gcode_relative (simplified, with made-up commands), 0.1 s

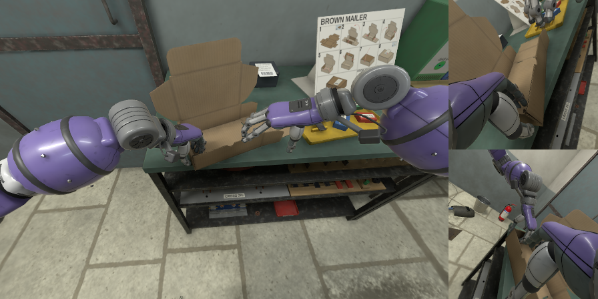R 437 -137 132, 13 21 -97, 23 94 23, 96, tips 15 -12 123, 21 104 125, 4 106 125, -12 106 122. L 478 57 44, -1 0 -100, -78 63 0, 35, tips 15 -22 125, 21 -72 126, 4 -72 126, -13 -72 122. Base. Head -5 51. Camera 162 -7 458, 63 -5 -78, -8 -100 0

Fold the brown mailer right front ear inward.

T1 G91 G1 X-16.0 Y-13.4 Z-2.4 A-0.7 B-0.2 C-2.8 S96.0
T2 G91 G1 X-2.6 Y-1.8 Z-0.6 A0.0 B0.0 C2.3 S42.7
T2 M100 (thumb) 0.0 3.0 0.0
T2 M100 (index) 0.0 -3.6 0.0
T2 M100 (middle) 0.0 -2.7 0.1
T2 M100 (ring) 0.0 -3.8 0.0
